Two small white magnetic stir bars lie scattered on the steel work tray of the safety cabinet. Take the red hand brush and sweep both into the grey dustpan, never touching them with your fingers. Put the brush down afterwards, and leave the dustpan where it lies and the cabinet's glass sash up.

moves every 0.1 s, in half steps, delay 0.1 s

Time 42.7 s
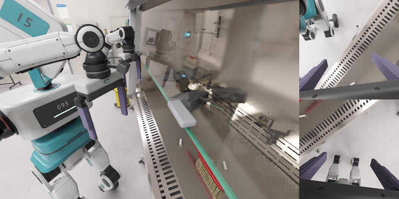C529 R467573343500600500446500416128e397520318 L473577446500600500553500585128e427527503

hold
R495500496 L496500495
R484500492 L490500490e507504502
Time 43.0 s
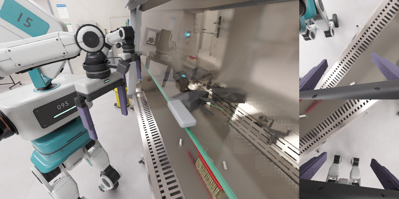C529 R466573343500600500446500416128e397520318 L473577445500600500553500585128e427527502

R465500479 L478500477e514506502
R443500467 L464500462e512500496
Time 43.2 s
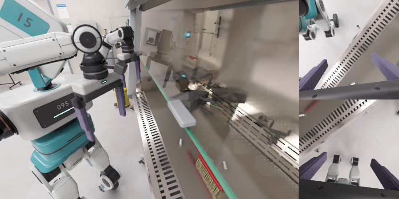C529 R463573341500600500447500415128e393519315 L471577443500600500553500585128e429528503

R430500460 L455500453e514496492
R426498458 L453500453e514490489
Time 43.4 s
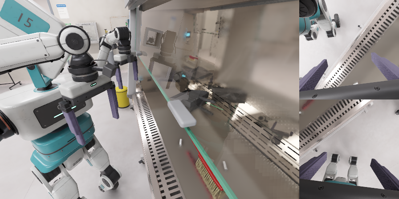C529 R457573337500600500446500416128e390518312 L468577439500600500553500585128e429527502

R441498467 L461500461e514492489
R462500479 L477500475e512498493
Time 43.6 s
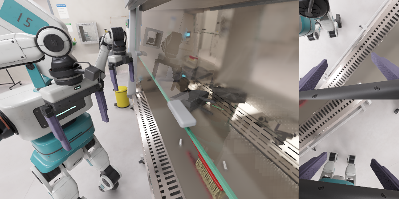C529 R449573333501600500446500416128e382516306 L463577435500600501553499585128e431526501

R482500489 L489500488e509502498
L496500495
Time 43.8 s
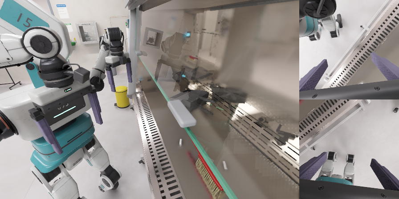C529 R446573331501600500446500416128e377516303 L460577432500600501553499585128e432526500

hold
hold
R500502500
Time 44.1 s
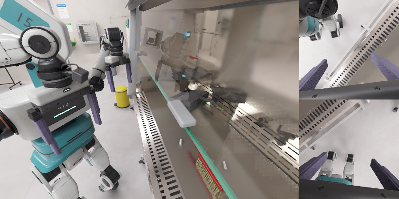C529 R446573331500600500446500416128e377516303 L460577432500600500553500585128e433526500

R500504500 L501504502
R500512500e500510500 L500512500e501512502
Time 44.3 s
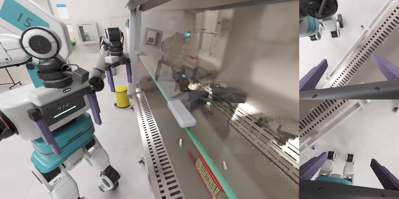C529 R446573331500600500446500416128e377516303 L460578432500600500553500585128e433526500

R500522500e498524501 L500522500e500524500
R500532500e498536501 L500534500e499536498
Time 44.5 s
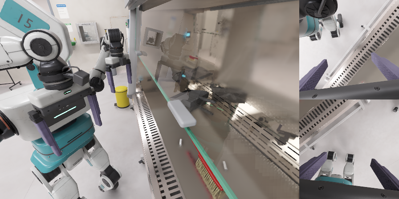C529 R446575331500600500446500416128e377517303 L460579432500600500553500585128e433527500

R500542500e500542500 L500542500e500542500
R500550500e500544497 L500550500e501544502
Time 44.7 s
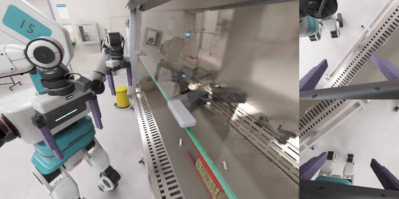C529 R446580331500600500446500416128e377523303 L460585432500600500553500585128e433533500

R500552500e499544496 L500552500e502544503
R500546500e500542497 L500546500e501542502
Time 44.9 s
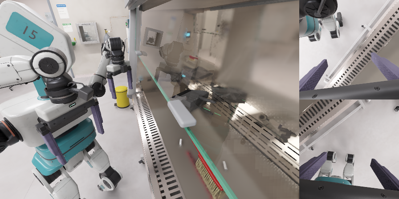C529 R446586331500600500447500416128e377528302 L460591432500600500553500585128e433538500

R500540500e500540500 L500540500e500540500
R500536500e500540500 L500536500e500540500
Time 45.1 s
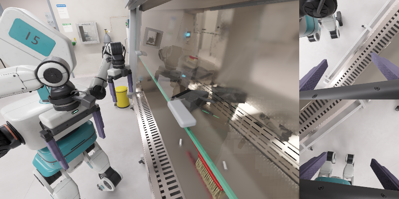C529 R446591331500600500446500416128e377533302 L460596432500600500553500585128e433543500

R500538500e500540500 L500538500e500540500
R500542500e500540500 L500542500e500540500
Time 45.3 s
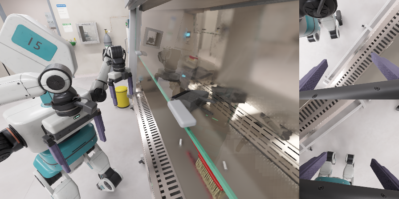C529 R446595331500600500446500416128e377537302 L460600432500600500553500585128e433547500

R500540500e500540500 L500540500e500540500
R500538500e500540500 L500538500e500540500
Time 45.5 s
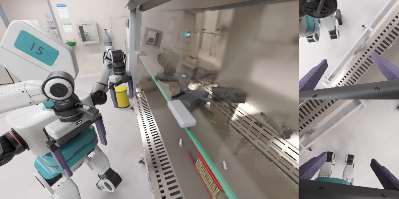C529 R446599331500600500446500416128e377542302 L460604432500600500553500585128e433551501

R500540500e500540500 L500540500e500540500
R500542500e500540500 L500540500e500540500
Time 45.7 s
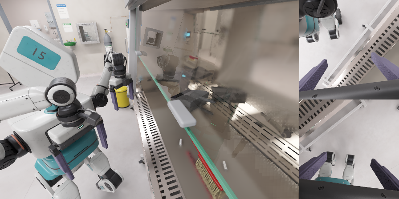C529 R446604331500600500446500416128e377546302 L460609432500600500553500585128e433556500

R500540500e500540500 L500538500e500540500
R500538500e500540500 L500540500e500540500
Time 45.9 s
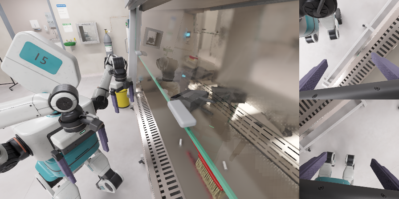C529 R446608331500600500446500416128e377550302 L460613432500600500553500585128e433560500

R500538500e500540500 L500540500e500540500
R500538500e501540502 L500538500e500540500
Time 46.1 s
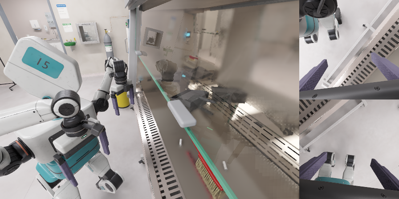C529 R446612331500600500446500416128e377553302 L460617432500600500553500585128e433563500

R500538500e501540502 L500538500e500540500
R500536500e500538503 L500534500e499538498
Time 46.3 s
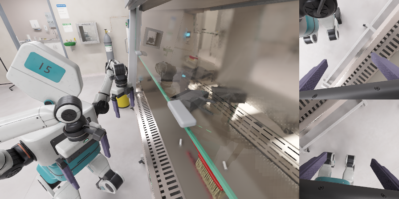C529 R446617331500600500446500416128e377559302 L460622432500600500553500585128e433569500

R500526500e499536506 L500526500e498534497
R500514500e501522504 L500514500e498520497
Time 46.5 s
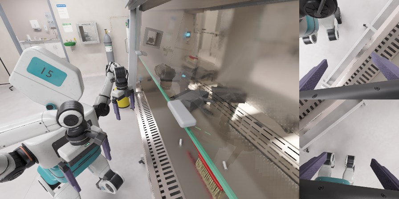C529 R446620331500600500446500416128e377561303 L460624432500600500553500585128e433571500

hold
hold
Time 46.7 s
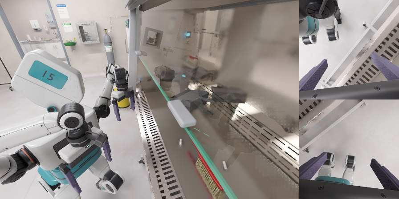C529 R446620331500600500446500416128e377564303 L460625432500600500553500585128e433574500

hold
hold
hold
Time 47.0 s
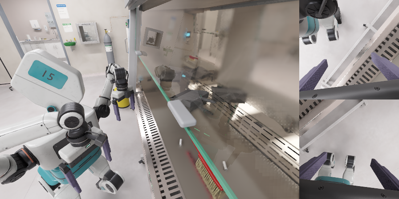C529 R446621331500600500446500416128e377564303 L460625432500600500553500585128e433574500

L511502494499504496460
L526500488499512486460
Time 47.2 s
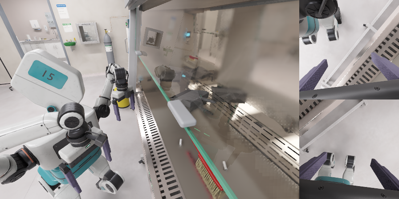C529 R446621331500600500446500416128e377564303 L460625432500600500553500585128e433574500

L551500478500522473460
L575498464499532461460
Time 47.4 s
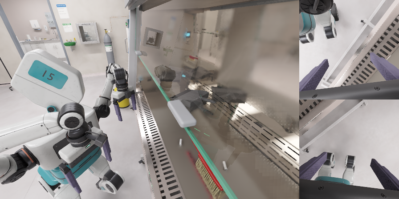C529 R446621331500600500446500416128e377564303 L466625429511599499560494580100e434573499

L594496455497534452460
L605492450495532449500
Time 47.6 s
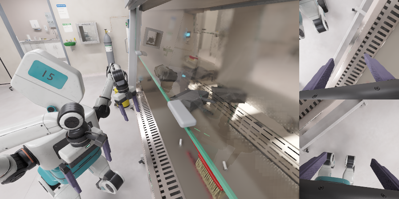C529 R446621331500600500446500416128e377564303 L474625426523597497567486573088e435573498

L608490447494528448500
L610490446494526448500
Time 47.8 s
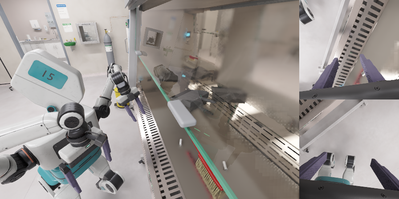C529 R446621331500600500446500416128e377564303 L488624419545589491571471564060e438573497

L610488444492526449500
L608484440490528450500
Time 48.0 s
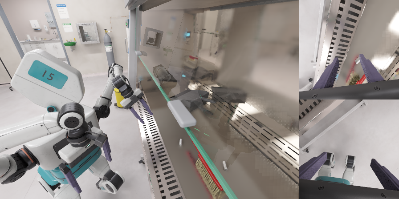C529 R446621331500600500446500416128e377564303 L500623413559579484571459558060e440573496

L601484435492530452500
L594482433493534450500
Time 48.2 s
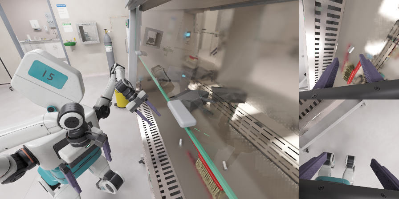C529 R446621331500600500446500416128e377564303 L511621406570567474568448551060e444574495

L589480432498538450500
L582480432500538450500
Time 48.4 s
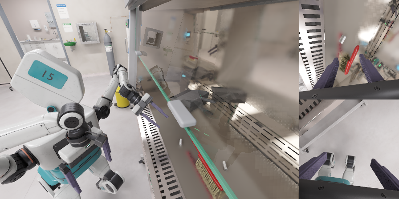C529 R446621331500600500446500416128e377564303 L521619398577553464564436542060e449576495

L574480435506540451500
L568482440510540450500
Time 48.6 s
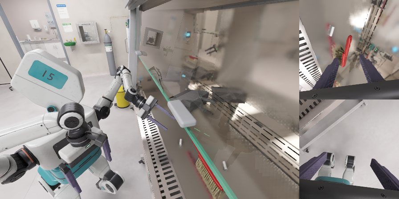C529 R446621331500600500446500416128e377564303 L529617391579540453557424531060e454579494

L561484448512538449500
L553486454515536449500
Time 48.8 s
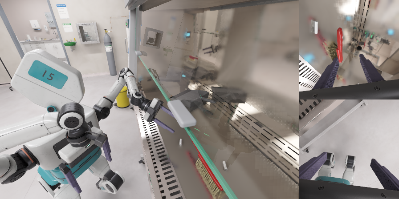C529 R446621331500600500446500416128e377564303 L536615385578528443545413519060e460584493

L546488461519534449500
L541490467522532449500
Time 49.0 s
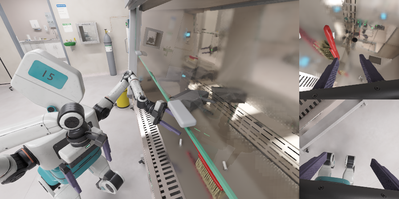C529 R446621331500600500446500416128e377564303 L541614380574518435529405508060e464589493

L534494472523532451500
L528496477527532453500
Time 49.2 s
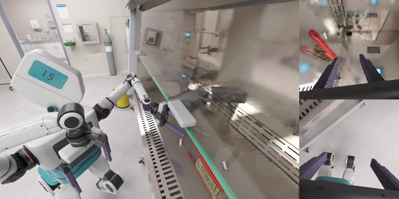C529 R446621331500600500446500416128e377564303 L545613377568511428511401496060e468594493

L524498482528532454500
L520498487532532456500
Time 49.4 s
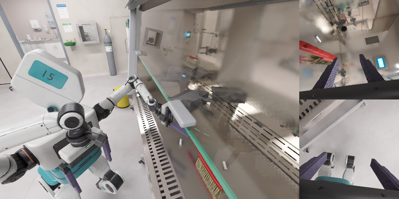C529 R446621331500600500446500416128e377564303 L547612374561508421493401485060e470598493

L519504496535530457500
L514504499536528458500
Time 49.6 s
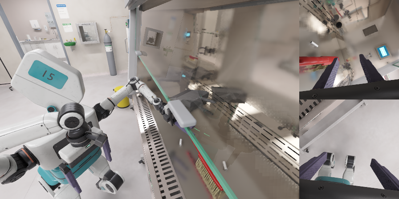C529 R446621331500600500446500416128e377564303 L550613374552510415474407473060e471600492

L512510503539528461500
L511510504539528461500
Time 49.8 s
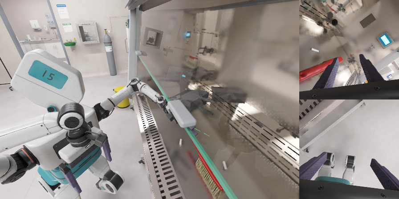C529 R446621331500600500446500416128e377564303 L551614374545515412457417464060e473601491

L509514508540530463500
L507518512541530465500
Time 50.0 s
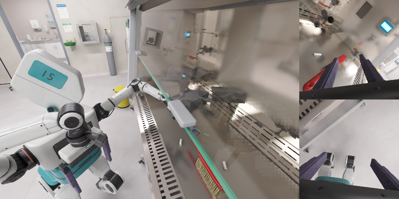C529 R446621331500600500446500416128e377564303 L552615375540521411446427459060e473601491

L505518514541530465500
L502520516542532466500
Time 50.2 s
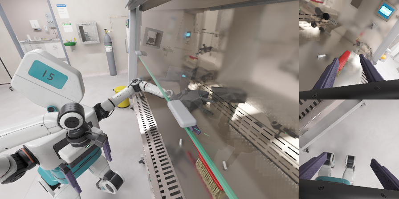C529 R446621331500600500446500416128e377564303 L553617376533530410432442456060e475600488

L500522520545534469500
L499522523544534472500
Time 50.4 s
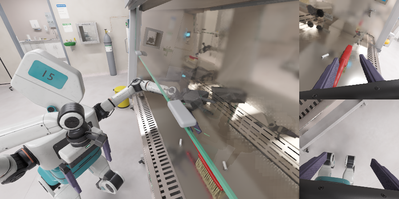C529 R446621331500600500446500416128e377564303 L553619378526541413420459457060e476599485

L499524526545534474500
L500526530548532477500
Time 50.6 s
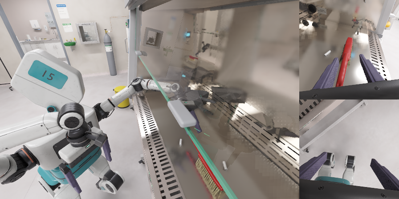C529 R446621331500600500446500416128e377564303 L553622382519556419409479464060e479594478

L501526532550530483500
L501526532548526487500
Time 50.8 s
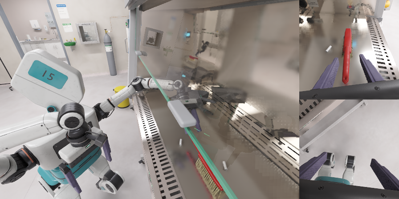C529 R446621331500600500446500416128e377564303 L553625385514569429404491472060e480591471

L499520523536516491500
L501510514522508496500
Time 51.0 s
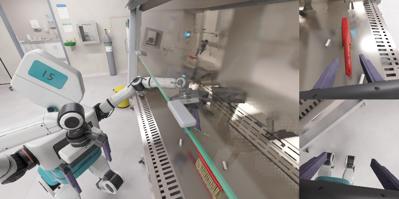C529 R446621331500600500446500416128e377564303 L553627388512577437403497478060e480589468

L502504506512504499500
hold
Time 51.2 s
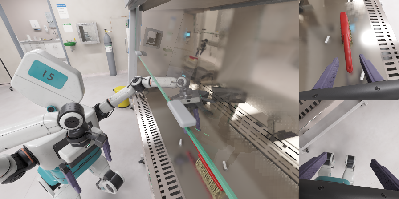C529 R446621331500600500446500416128e377564303 L553628389511581442402500480060e481587463

hold
hold
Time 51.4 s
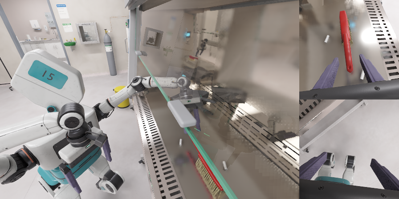C529 R446621331500600500446500416128e377564303 L553628389511581443402500480060e481587463

L502506499500500500496
L502512496
L503526490
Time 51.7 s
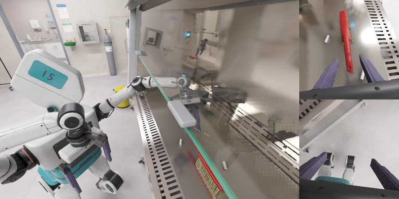C529 R446621331500600500446500416128e377564303 L553629389511581443402500480060e481588463

L505538486
L507544482
